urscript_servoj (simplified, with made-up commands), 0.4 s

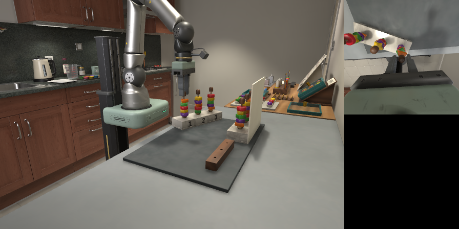R joints -11 3 -31 125 2 52 -20, 383 -121 155, 0 0 -100, -3 -100 0, 27. Torso joints 501. Base. Camera 761 -892 314, -47 84 -28, 87 49 -2
servoj([-0.1890, 0.0580, -0.5440, 2.1825, 0.0376, 0.9131, -0.3494])
rq_move(192)
set_torso([0.501])
set_base([0.000, 0.000, 0.0000])

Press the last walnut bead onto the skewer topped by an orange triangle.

servoj([-0.1958, 0.0125, -0.5377, 2.1555, 0.0071, 0.9699, -0.3179])
